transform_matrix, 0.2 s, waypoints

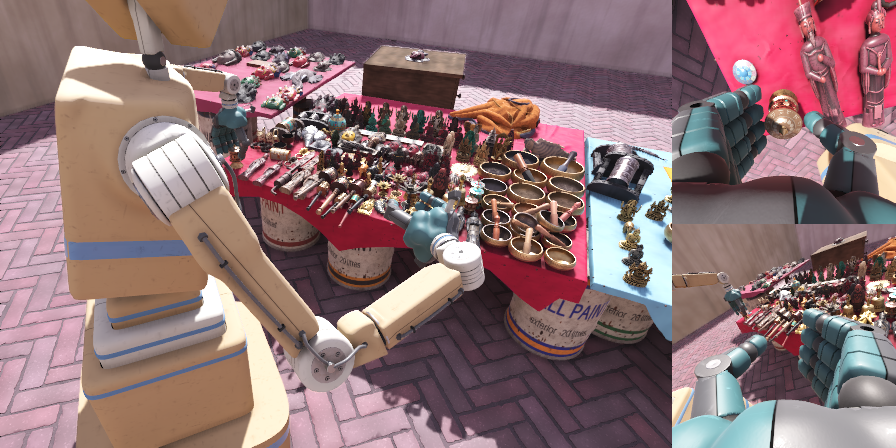R 612 -68 657, 16 98 -14, 92 -20 -34, 49, tips 0 -39 180, 43 36 183, 14 36 183, -14 36 183, -43 36 183. L 349 777 493, -1 -1 -100, 41 -91 0, 59, tips 0 44 180, 43 -41 184, 14 -41 184, -14 -41 184, -43 -41 184. Camera 80 -767 1207, 35 74 -57, 91 -41 4
right matrix: 0.362 0.919 0.156 0.612 0.077 -0.196 0.978 -0.068 0.929 -0.342 -0.141 0.657; gripper: 0.049; thumb: 0.000 -0.039 0.180; index: 0.043 0.036 0.183; middle: 0.014 0.036 0.183; ring: -0.014 0.036 0.183; little: -0.043 0.036 0.183
left matrix: 0.912 0.410 -0.007 0.349 0.409 -0.912 -0.007 0.777 -0.009 0.003 -1.000 0.493; gripper: 0.059; thumb: 0.000 0.044 0.180; index: 0.043 -0.041 0.184; middle: 0.014 -0.041 0.184; ring: -0.014 -0.041 0.184; little: -0.043 -0.041 0.184

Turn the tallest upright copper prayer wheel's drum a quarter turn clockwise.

right matrix: 0.362 0.919 0.156 0.613 0.076 -0.196 0.978 -0.068 0.929 -0.342 -0.141 0.657; thumb: 0.000 -0.040 0.180
left matrix: 0.912 0.409 -0.007 0.350 0.409 -0.912 -0.007 0.777 -0.010 0.003 -1.000 0.493; gripper: 0.054; thumb: 0.000 0.039 0.180; index: 0.043 -0.036 0.184; middle: 0.014 -0.036 0.184; ring: -0.014 -0.036 0.184; little: -0.043 -0.036 0.184
